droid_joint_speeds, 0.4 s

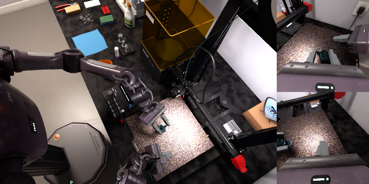R joints 28 77 -47 120 -29 -50 -71, 544 -340 141, 75 -17 -64, -24 -97 -2, 0. L joints 59 0 -58 65 -50 -17 -129, 577 -229 177, 24 -75 -62, -95 -31 0, 43. Torso joints 693. Camera 379 -309 928, 22 36 -91, 89 -46 3

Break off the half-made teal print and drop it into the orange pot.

[0.00, 0.01, 0.00, 0.00, 0.01, 0.01, 0.00, 1.00, -0.34, 0.61, 0.24, 0.96, -0.08, -0.56, 0.57, 0.70, 0.001]
